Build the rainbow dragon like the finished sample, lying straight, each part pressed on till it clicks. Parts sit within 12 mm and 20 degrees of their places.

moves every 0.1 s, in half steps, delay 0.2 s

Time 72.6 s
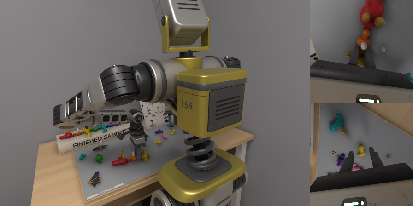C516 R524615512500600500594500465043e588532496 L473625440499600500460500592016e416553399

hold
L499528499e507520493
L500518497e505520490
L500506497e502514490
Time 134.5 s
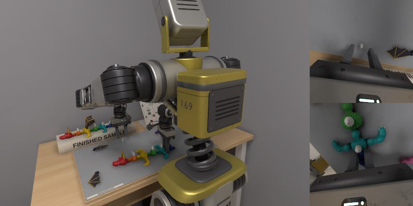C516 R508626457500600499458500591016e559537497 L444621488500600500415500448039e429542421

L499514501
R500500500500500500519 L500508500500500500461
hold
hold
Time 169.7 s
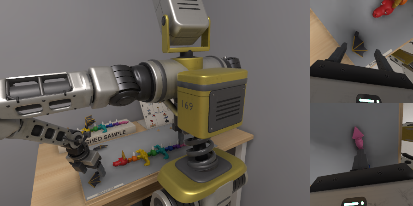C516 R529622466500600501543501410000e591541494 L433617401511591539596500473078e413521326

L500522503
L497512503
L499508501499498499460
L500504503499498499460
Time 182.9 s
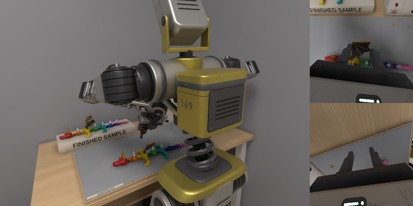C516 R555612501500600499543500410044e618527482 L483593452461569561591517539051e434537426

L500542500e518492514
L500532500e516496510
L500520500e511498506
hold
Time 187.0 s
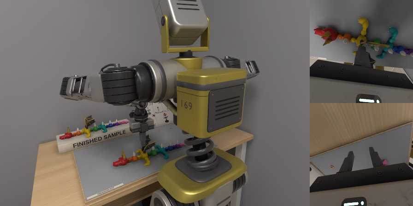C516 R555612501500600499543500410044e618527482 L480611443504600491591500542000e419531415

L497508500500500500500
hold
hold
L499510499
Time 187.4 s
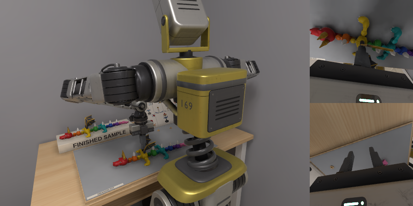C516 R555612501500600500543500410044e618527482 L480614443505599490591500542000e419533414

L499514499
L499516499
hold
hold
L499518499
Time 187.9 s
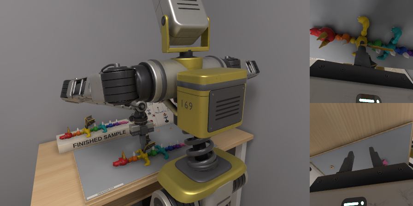C516 R555612501500600500543500410044e618527482 L480614443505599490591500543000e419533414

L499520499
L499522499
hold
hold
L499524499
L500528497
hold
hold
L500532497
L500534497
L500536497
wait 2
L499506499
L499476501
L497446503e493466498
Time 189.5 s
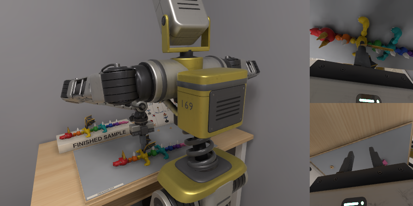C516 R555612500500600500543500410044e618527482 L480614443504599491590500543000e420533415

L492430497e488454492
L466444479504500502500e468460464
L436464463508500503500e452468433
L418484450510500505500e443472411
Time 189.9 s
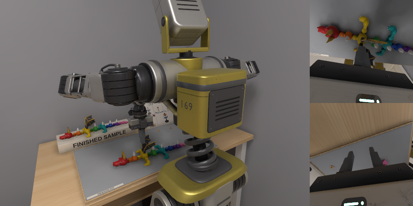C516 R555612501500600499543500410044e618527481 L479605443505599490590500543000e418527414

L414498445510500505540
L430502457507500505540
L454502472505500503540
L477502486501500501526
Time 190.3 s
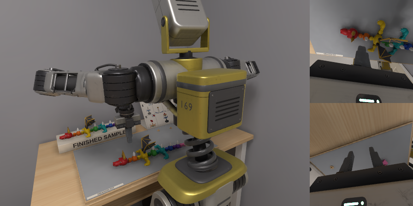C516 R555612501500600499543500410044e618527481 L463600433502600497590500543004e406521395

hold
hold
hold
hold
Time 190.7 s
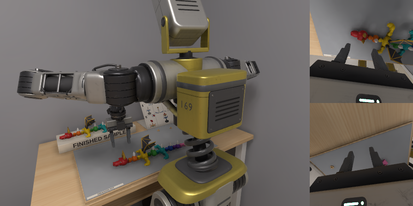C516 R555612501500600499543500410044e618527481 L456600429501600499590500543060e403521386

hold
hold
hold
hold
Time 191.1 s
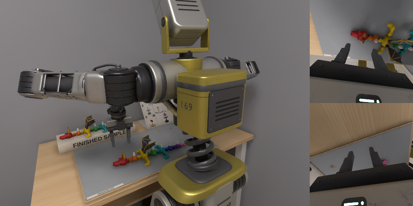C516 R555612501500600499543500410044e618527481 L456600429500600499590500543060e403521387

hold
hold
hold
hold
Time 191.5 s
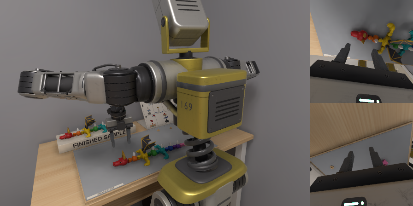C516 R555612501500600499543500410044e618527481 L456600429500600499590500543060e403521387

done
